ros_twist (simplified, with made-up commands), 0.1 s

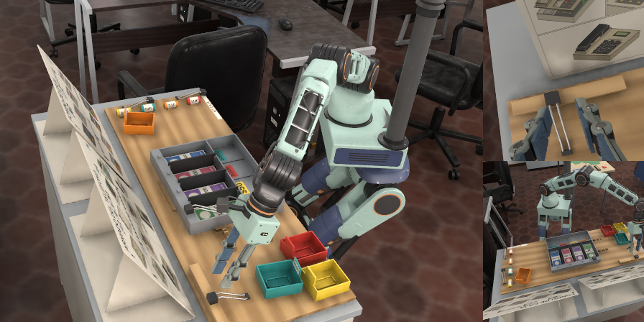R 406 648 98, 37 17 -92, 41 -91 0, 35. Base. Camera 453 1570 1103, -6 -80 -60, -100 2 7

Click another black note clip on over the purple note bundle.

twist: {linear: {x: 0.023, y: 0.053, z: -0.048}, angular: {x: 0.01, y: 0.00, z: -0.03}}
gripper: {position: 0.035}
cmd_vel: {linear: {x: 0.000, y: 0.000}, angular: {z: 0.00}}
